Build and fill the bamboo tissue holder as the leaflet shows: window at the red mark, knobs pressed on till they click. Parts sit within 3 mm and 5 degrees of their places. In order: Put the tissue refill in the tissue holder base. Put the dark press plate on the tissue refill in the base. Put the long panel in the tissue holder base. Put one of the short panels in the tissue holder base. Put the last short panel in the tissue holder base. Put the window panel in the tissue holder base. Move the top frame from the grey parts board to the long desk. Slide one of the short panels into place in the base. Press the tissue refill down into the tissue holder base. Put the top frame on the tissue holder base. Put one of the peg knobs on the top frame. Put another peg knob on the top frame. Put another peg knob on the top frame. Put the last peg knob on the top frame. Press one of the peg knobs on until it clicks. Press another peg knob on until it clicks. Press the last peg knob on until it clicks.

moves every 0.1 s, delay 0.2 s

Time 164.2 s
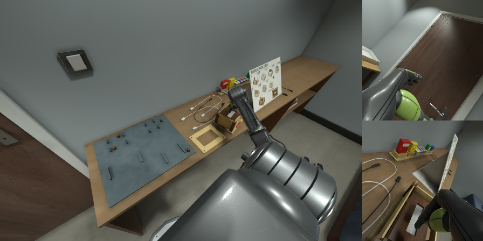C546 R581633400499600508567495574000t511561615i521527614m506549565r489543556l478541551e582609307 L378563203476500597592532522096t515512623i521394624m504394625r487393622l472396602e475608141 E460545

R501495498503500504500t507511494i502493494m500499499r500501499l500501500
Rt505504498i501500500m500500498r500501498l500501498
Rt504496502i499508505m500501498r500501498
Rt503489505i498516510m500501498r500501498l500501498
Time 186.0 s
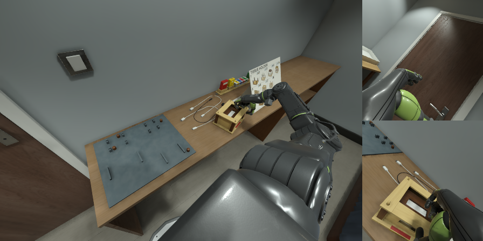C546 R592630394491600503426491566028t516517606i516577607m506544574r490540566l479539559e602583306 L378563203476500597592532523096t515512623i521394624m504394625r487393622l472396602e474608141 E460545

R492484495
hold
hold
hold
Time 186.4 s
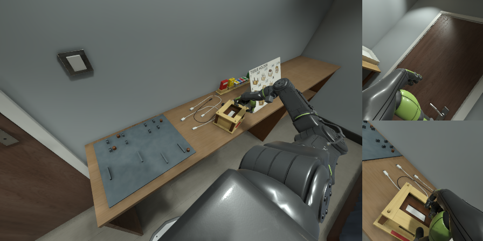C546 R589625392491600504426491566028t516517606i516577607m506544574r490540566l479539559e604583304 L378563203476499597592532523096t515512623i521394624m504394625r487393622l472396602e474608142 E460545

Ri500500501
Rt501499504i500503506m500500505
Rt503491513i501512515m499505523
Rt500482517i504522516m498528544
Rt497476512i505523509m499551543
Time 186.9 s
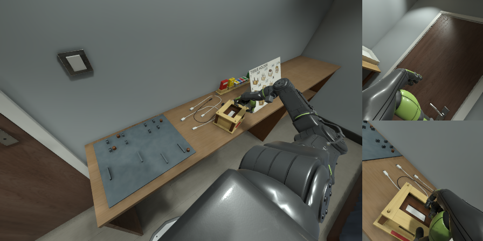C546 R589625392491600504426491566029t516517607i516578609m506544575r490540566l479539559e603583304 L378563203476500597592532522096t515512623i521394624m504394625r487393622l472396602e474608141 E460545

Rt498481504i505512503m500555526
Rt499489499i504504500m502537507
Rt500495499i503502500m502517501
Rm501506500
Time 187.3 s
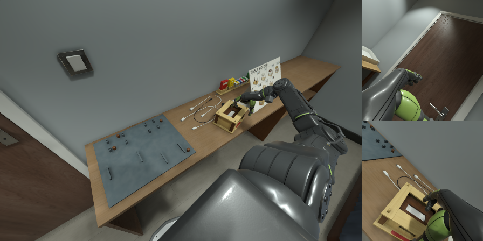C546 R589625392491600503426491566089t515493624i521604625m505590625r490540566l479539559e603583304 L378563203476500597592532522096t515512623i521394624m504394625r487393622l472396602e474608141 E460545

hold
hold
R493496496503501499500t500511501i500489500m500489499
R486493491507503498500i500488501m500488500
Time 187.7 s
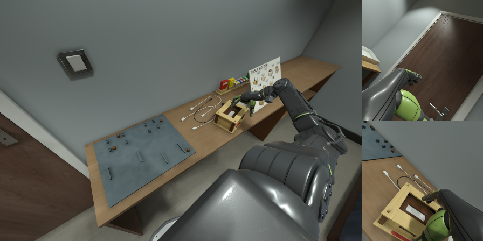C546 R589625392491600504426491566096t515488623i524604625m506607626r490540566l479539559e603583304 L378563203476500597592532522096t515512623i521394624m504394625r487393622l472396602e474608141 E460545

R478495485511505496500t500514501i500489500m500489500
R470498480515506495500t500512500i500490500m500488500
R462500475515507496500t500513500i500489500m500488500e504522454
R456500472512508498500t500513500i500489500m500488500e501518458
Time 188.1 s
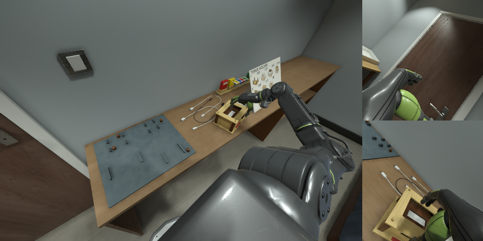C546 R583623388495599516429485569076t515501624i524591626m506594625r490540566l479539559e605588295 L378563203476500597592532522096t515512623i521394624m504394625r487393622l472396602e474608141 E460545

R452501472508508500500t500512500i500489500m500488500e496518467
R451503473504508503500t500510500i500488500m500488500e490521475
R450506477502509505500t500509500i500489500m500488500
R449509483502510506500t500508500m500495500
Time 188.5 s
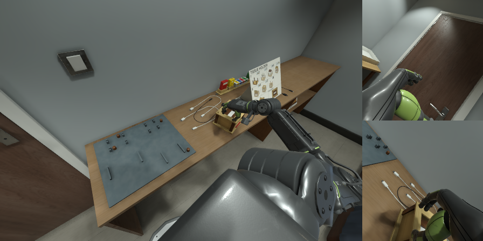C546 R565624377501595532437476574046t515517625i524577626m506578625r490540566l479539559e605597278 L378563203476499597592532523096t515512623i521394624m504394625r487393622l472396602e474608142 E460545

R448511495502510507500t500503500m500496500
R448512504501510508500t499500500m500499500
R448514504500510507500t500503499i500497499m500496499r500500499
R450515497498508506500t500502500i500500499m500499500r500499500
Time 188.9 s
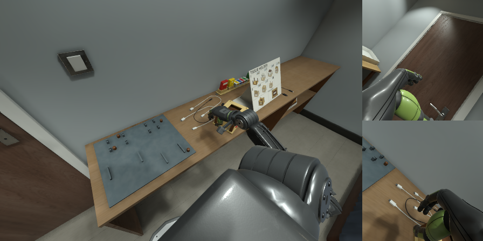C546 R543628372496594535451468581029t515524625i524568626m506570625r490540566l479539559e596610274 L378564203476500597592532523096t515512623i521394624m504394625r487393622l472396602e474608142 E460545

R456513483494506503500r500500501
R464512469489506500500i500502500r500500501
R471510462486505498500
R476509459484504498500
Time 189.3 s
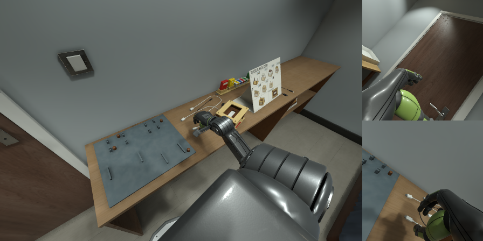C546 R523634368494595530464470588027t515526624i524568625m506568625r490540566l479539559e580623277 L378564203476500597592532522096t515512623i521394624m504394625r487393622l472396602e475608142 E460545

R478509459484504497500
R480510462484503497500
R486512474489502498500
R493512488495501499500
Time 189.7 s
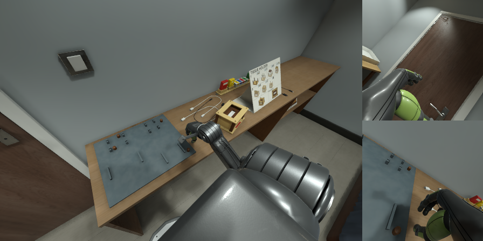C546 R513638349498600508470491595027t515526625i524568625m506568625r490540566l479539559e570628275 L378564203476499597592532523096t515512623i521394624m504394625r487393622l472396602e475609142 E460545

R499509497
hold
hold
R499500501
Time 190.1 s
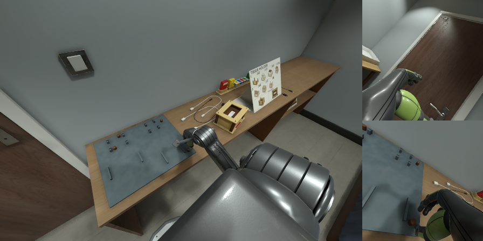C546 R511642344499600501471499596027t515526625i524568625m506568625r490540566l479539559e567630273 L378564203476499597592532522096t515512623i521394624m504394625r487393622l472396602e475609142 E460545

R499502501
R500512501499499500500
R501523502
R501525502
R500520501
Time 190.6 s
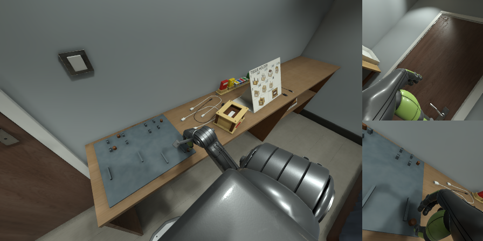C546 R511645344499600501470499596027t515526625i524568625m506568625r490540566l479539559e567630273 L378564203476499597592532523096t515512623i521394624m504394625r487393622l472396602e475609142 E460545

R500511500
hold
hold
hold
